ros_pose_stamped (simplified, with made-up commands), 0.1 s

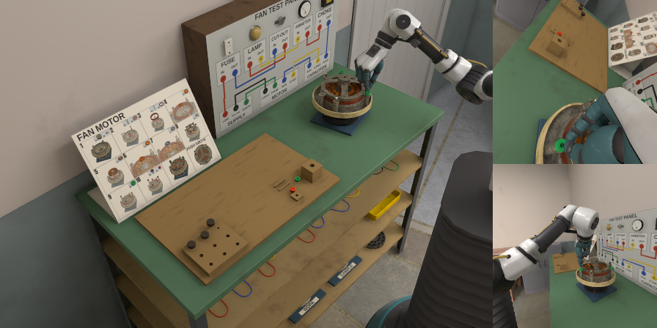R 489 -378 166, 0 0 -100, 48 88 0, 0, tips 14 40 124, 17 52 125, 6 44 68, -10 41 60, -21 40 54. Base. Camera 163 1035 1098, 37 -64 -67, -88 -46 -4
pose: {position: {x: 0.4886, y: -0.3779, z: 0.1661}, orientation: {x: -0.250, y: -0.968, z: 0.001, w: 0.000}}
gripper: {position: 0.0000}
thumb: {thumb_x: 0.0144, thumb_y: 0.0404, thumb_z: 0.1236}
index: {index_x: 0.0165, index_y: 0.0524, index_z: 0.1250}
middle: {middle_x: 0.0061, middle_y: 0.0435, middle_z: 0.0679}
ring: {ring_x: -0.0100, ring_y: 0.0415, ring_z: 0.0600}
little: {little_x: -0.0214, little_y: 0.0403, little_z: 0.0540}
base: {forward: 0.0000, left: 0.0000, turn_left: 0.000}

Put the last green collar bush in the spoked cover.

pose: {position: {x: 0.4891, y: -0.3776, z: 0.1764}, orientation: {x: -0.250, y: -0.968, z: 0.001, w: 0.000}}
gripper: {position: 0.0156}
thumb: {thumb_x: 0.0151, thumb_y: 0.0254, thumb_z: 0.1240}
index: {index_x: 0.0155, index_y: 0.0684, index_z: 0.1260}
middle: {middle_x: 0.0061, middle_y: 0.0435, middle_z: 0.0709}
ring: {ring_x: -0.0103, ring_y: 0.0414, ring_z: 0.0633}
little: {little_x: -0.0210, little_y: 0.0388, little_z: 0.0562}
base: {forward: -0.0001, left: 0.0000, turn_left: 0.000}
